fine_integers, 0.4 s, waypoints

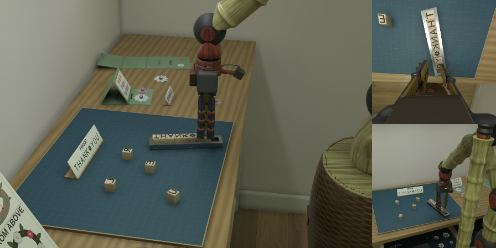R 497 -9 71, 1 0 -100, 8 -100 1, 32. Base. Camera 331 1352 811, 14 -87 -47, -99 -16 1
49653,-877,7141,31339,1294,135,3233,0,0,0

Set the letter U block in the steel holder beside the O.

51205,8243,8241,29796,-9968,53,4435,2,-1,-1
